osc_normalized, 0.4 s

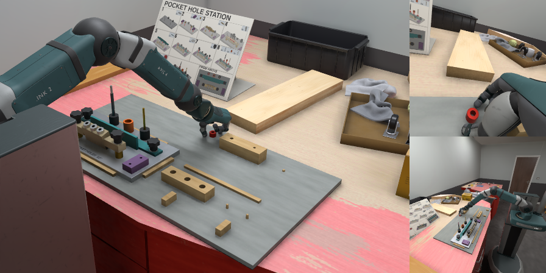R 60 -748 29, 36 -22 -91, -53 -85 0, 21, tips 15 22 124, 15 72 126, 6 43 74. Base. Camera -736 309 779, 53 -68 -50, -78 -62 1

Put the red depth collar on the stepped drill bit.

[0.000, 0.002, -0.001, 0.000, 0.000, 0.000, 0.69, 0.000, 0.026, 0.006, 0.002, -0.036, 0.000, 0.000, 0.000, 0.000, 0.000, 0.000, 0.000]
